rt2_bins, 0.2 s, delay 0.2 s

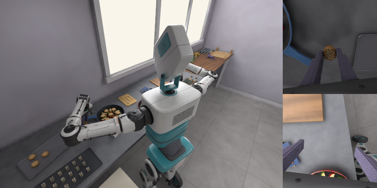R 389 -423 1038, 1 0 -100, -99 13 -1, 128. L 475 468 951, 23 16 -96, -56 83 1, 33. Base. Camera -372 480 1718, 69 -45 -57, -55 -84 0

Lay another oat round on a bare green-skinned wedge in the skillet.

0 128 128 128 128 128 128 0 121 83 128 128 128 111 194 128 128 128
